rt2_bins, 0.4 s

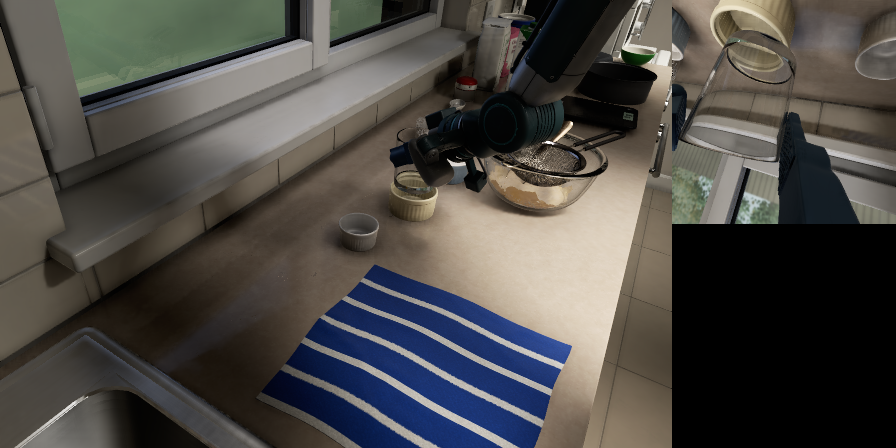R 696 -299 1045, 76 -33 -56, 40 92 0, 84. Camera 398 392 1407, 43 -71 -56, -84 -54 4

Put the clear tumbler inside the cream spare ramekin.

0 127 106 116 128 128 120 45
